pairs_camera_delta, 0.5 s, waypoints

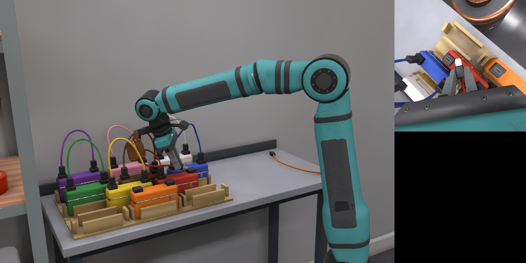R -66 110 1513, 37 87 34, -14 42 -90, 19. Base. Camera 645, -3 -96 -27

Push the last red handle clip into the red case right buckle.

position x=+26 y=-34 z=+0 rotation rx=+31.3 ry=+4.0 rz=+40.1 grip=-19 | base forward=+0 left=+0 turn_left=+0.0
